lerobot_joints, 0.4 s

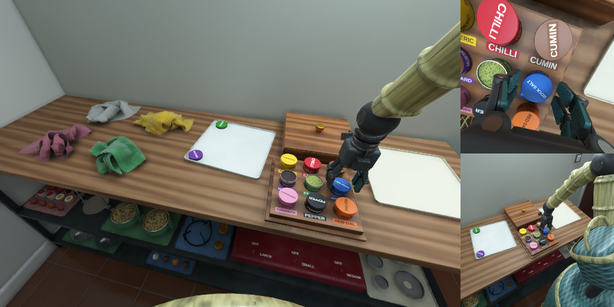R joints 157 11 -10 127 -13 -29 10, 566 -345 892, 0 0 -100, -21 -98 0, 68. Torso joints 524. Base. Head 1 41. Camera 134 1 1381, 75 2 -66, 2 -100 0
{"j1.pos": 156.8, "j2.pos": 11.3, "j3.pos": -9.5, "j4.pos": 126.8, "j5.pos": -13.3, "j6.pos": -29.2, "j7.pos": 10.4, "grip.pos": 61, "t1.pos": 524.5, "forward.pos": 0.0, "left.pos": 0.0, "turn_left.pos": 0.0, "pan.pos": 1.2, "tilt.pos": 41.2}

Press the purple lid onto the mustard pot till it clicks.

{"j1.pos": 158.7, "j2.pos": 10.6, "j3.pos": -8.7, "j4.pos": 126.3, "j5.pos": -12.6, "j6.pos": -31.7, "j7.pos": 10.7, "grip.pos": 63, "t1.pos": 525.0, "forward.pos": -0.1, "left.pos": 0.0, "turn_left.pos": 0.0, "pan.pos": 1.2, "tilt.pos": 41.2}
